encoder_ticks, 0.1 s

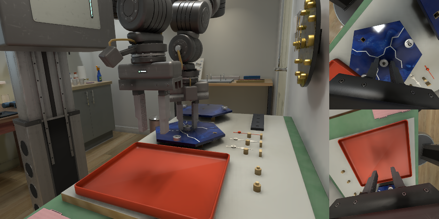R joints 92 11 -110 97 -70 -1 76, 495 -85 115, 0 0 -100, -99 -17 0, 37. L joints 85 15 -111 101 -69 -9 130, 461 112 58, 0 0 -100, 71 70 0, 29. Torso joints 842. Base. Camera 737 -382 234, -57 79 -22, 82 57 -5
3092,2171,801,3148,1246,2040,2909,37,3010,2215,785,3198,1265,1943,3532,29,842,0,0,2048

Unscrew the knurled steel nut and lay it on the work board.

3093,2171,802,3150,1245,2041,2910,37,3037,2205,745,3207,1300,1960,3178,29,841,0,0,2048
